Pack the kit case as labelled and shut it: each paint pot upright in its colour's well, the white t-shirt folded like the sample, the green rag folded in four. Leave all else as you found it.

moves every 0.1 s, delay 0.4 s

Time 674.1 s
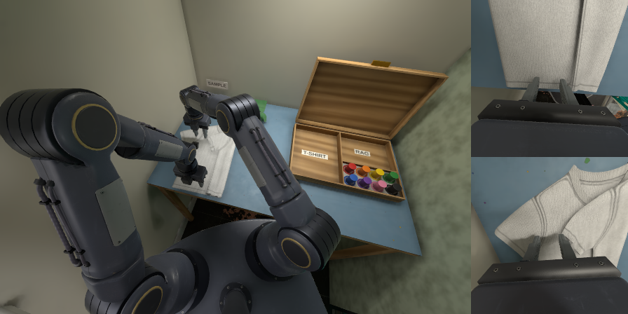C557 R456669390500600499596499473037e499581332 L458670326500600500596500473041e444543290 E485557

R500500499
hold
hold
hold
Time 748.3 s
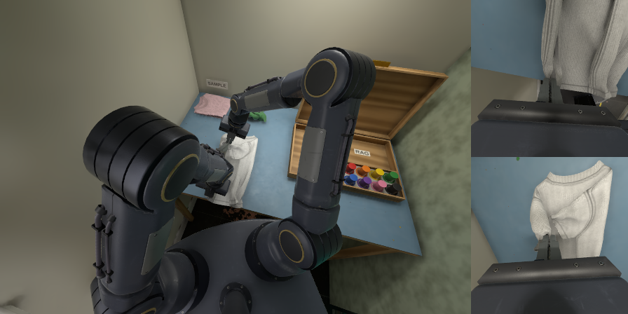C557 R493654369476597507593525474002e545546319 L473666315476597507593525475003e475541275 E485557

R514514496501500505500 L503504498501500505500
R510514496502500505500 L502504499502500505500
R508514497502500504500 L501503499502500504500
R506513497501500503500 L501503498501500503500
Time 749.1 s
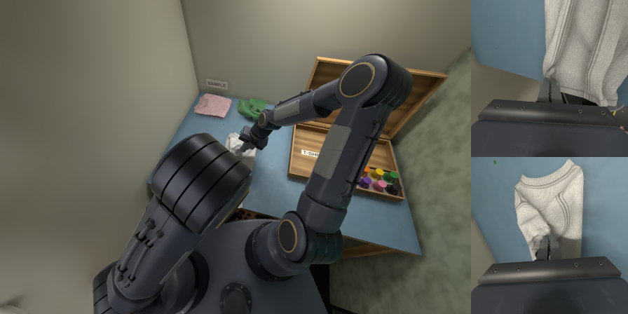C557 R507665366461591511588541476002e563552322 L476669315460591511588541476003e490547271 E485557

hold
hold
hold
hold
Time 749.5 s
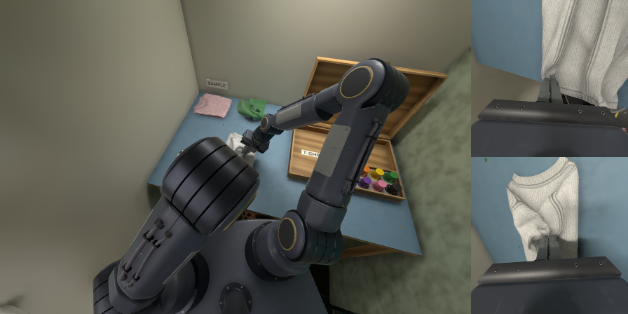C557 R508669365459591511587542476002e564554323 L476670314459591511587542476003e491548271 E485557

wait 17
R500498499501500500510 L500499499500500500510
R500497499501500500524 L500498499500500500523
R499497499500500500500 L499497499
R499497499500500500528 L499497499501500500522
R499497499 L499497499
R500497499 L500497499500500500500
R499497499
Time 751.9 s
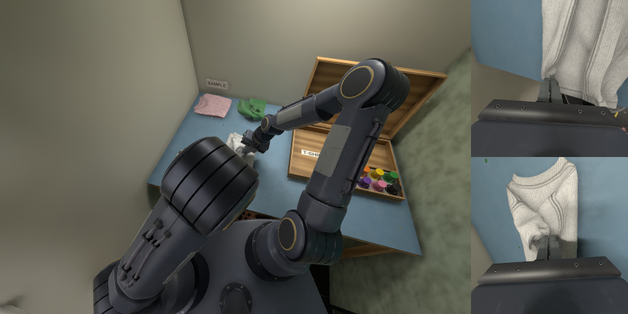C557 R508668365459591511588542476002e564553323 L477670314459591511587542476016e491548271 E485557

hold
R497499499 L498500499
R495499500499500498505 L498500499500500499503
R491499501499500497500 L497500499499500497500
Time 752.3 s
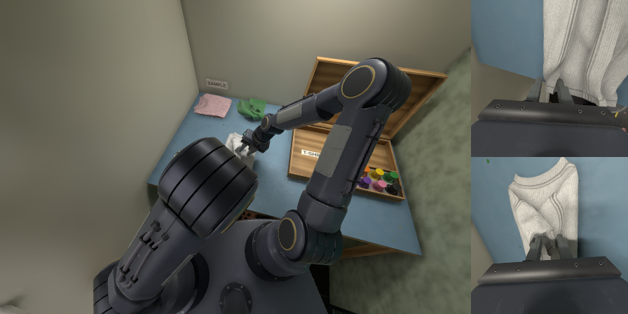C557 R508667365459591511587542476030e564553322 L477669314459591511587542476031e490547270 E485557

R487498501499500496511 L496500499499500495507
R485497502499500494500 L496501499499500494500
R483497502499500493513 L495501498498500493510
R485500501498500492500 L496502498498500492500
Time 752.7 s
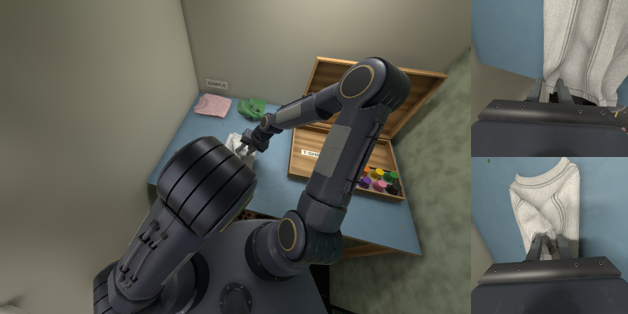C557 R507667366460591511588541476030e563552323 L476669314460591511588542476031e490547271 E485557

R489502500497500490516 L497502499498500490500
R497505499497500489500 L499503498497500489500
R505507497497500488504 L502503498497500488500
R513506496498500490500 L505502497497500490500
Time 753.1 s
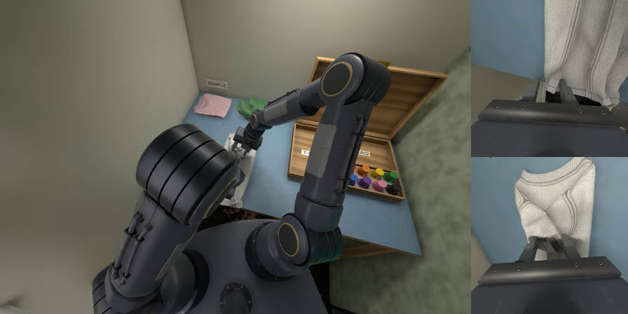C557 R501666367469595509591532475051e549550324 L474669314469595508591532475041e482544275 E485557

R516502495499500493500 L507500497498500493500
R520500494499500495500 L510499497499500495500
R520499494499500497500 L511499496499500496500
R521499494499500497500 L511500496499500497500
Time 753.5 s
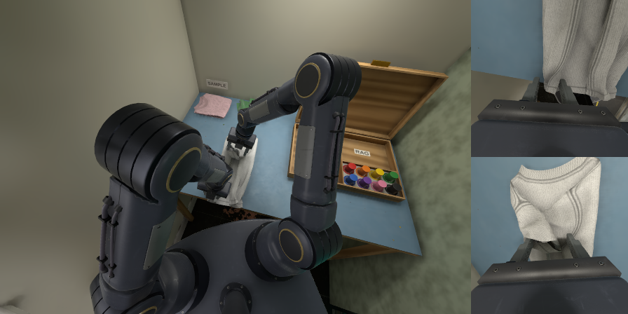C557 R501669366485599504595516474069e539550324 L475671314485599504595516474041e470542281 E485557

R520499494499500496500 L511500496499500497500
R520499494499500496500 L511499496499500497500
R520499494499500497500 L510499496499500496500
R520499494499500496500 L510499497499500496500
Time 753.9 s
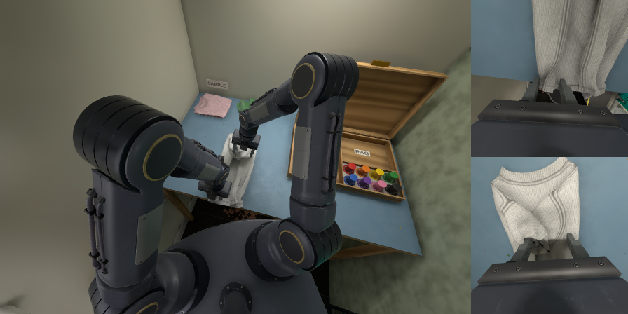C557 R509670364491600502596509474069e540548323 L479671313492600502596509474041e468542282 E485557

R519497495499500496497 L510497497499500497503
R515492498 L510494499500500497500
R512487501500500499494 L510490501500500498506
R508483504500500499500e510495493 L508487503
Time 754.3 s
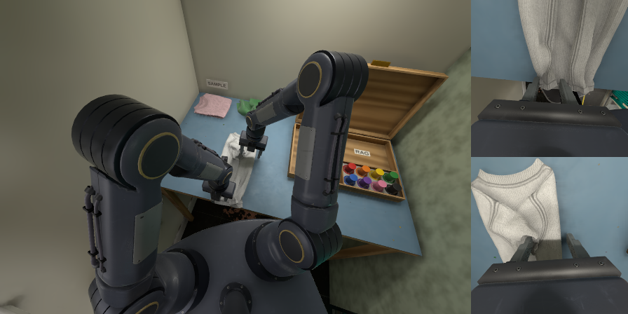C557 R517669362496600501596504474069e542547321 L483671312496600501596504473041e467542283 E485557

R505482506500500499494 L507486504500500500503
R503483506 L505486504
R502485505 L504488503
R502489503 L503492502
